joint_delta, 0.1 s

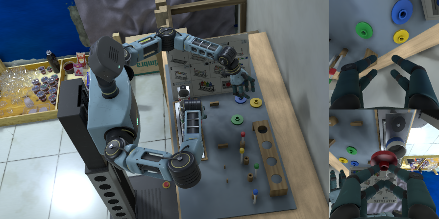R joints 111 37 -108 125 -77 46 85, 360 25 244, 2 50 -86, -100 4 -1, 15, tips 18 -15 130, 19 16 130, -19 6 127, -19 -5 127. L joints 71 42 -76 82 -103 61 85, 622 171 156, 36 -30 -88, 67 74 2, 30, tips 19 23 131, 19 -23 131, -19 -23 131, -19 23 131. Torso joints 738. Base. Camera 334 -988 1601, -6 62 -79, 99 -8 -14

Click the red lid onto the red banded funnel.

R521337522439447469693485t500519491i500470484m500483490r500517490 L484433511329495435486501t500500500i500500500m500500500r500500501 B500500500
